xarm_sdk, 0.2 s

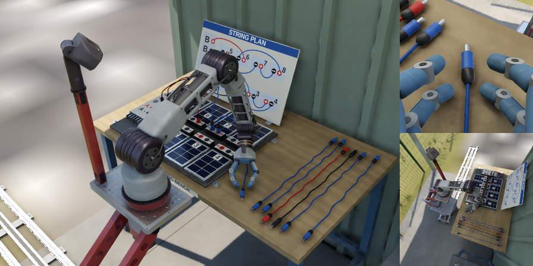R 612 -116 34, -65 -49 -57, -60 80 0, 43, tips 18 -29 147, 18 30 147, -18 23 146, -18 -23 147. Camera -415 -1007 1267, 55 60 -58, 71 -70 -6
arm.set_servo_cartesian([612.4, -115.7, 34.3, -179.7, -55.0, -143.5])
arm.set_gripper_position(292)
arm.move_thumb(18.4, -29.3, 146.8)
arm.move_index(18.4, 30.0, 146.9)
arm.move_middle(-18.4, 23.1, 146.5)
arm.move_ring(-18.4, -22.7, 146.8)

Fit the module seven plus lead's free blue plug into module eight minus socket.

arm.set_servo_cartesian([597.5, -125.8, 29.2, -179.5, -54.6, -143.5])
arm.set_gripper_position(290)
arm.move_thumb(18.4, -29.2, 146.7)
arm.move_index(18.4, 29.9, 146.6)
arm.move_middle(-18.4, 23.0, 146.5)
arm.move_ring(-18.4, -22.6, 146.8)
